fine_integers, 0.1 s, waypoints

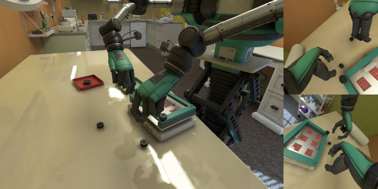R 524 -86 125, 0 0 -100, 17 98 0, 35, tips 15 22 125, 23 72 125, 7 71 125, -10 40 66, -21 39 60. L 549 85 115, -1 0 -100, -98 21 1, 35, tips 15 -22 124, 24 -72 125, 7 -72 125, -10 -41 66, -21 -40 59. Base. Camera 780 372 380, -51 -72 -47, -82 58 1
52446,-8641,12525,-2721,-31256,-36,3482,1503,2168,12456,2345,7161,12522,669,7139,12538,-978,4001,6579,-2148,3937,5961,54902,8494,11542,19707,-24370,-115,3517,1450,-2181,12371,2360,-7172,12515,662,-7224,12498,-1023,-4070,6576,-2129,-3951,5885,0,0,0

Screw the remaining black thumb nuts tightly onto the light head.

60241,-8151,11150,-5243,-31013,-72,3465,1489,2181,12456,2282,7219,12521,672,7157,12543,-982,4089,6582,-2087,3875,5810,56181,8340,8541,18587,-25251,-134,3544,1463,-2156,12373,2370,-7230,12498,661,-7212,12497,-1026,-4068,6524,-2090,-3954,5903,-2,-4,-1
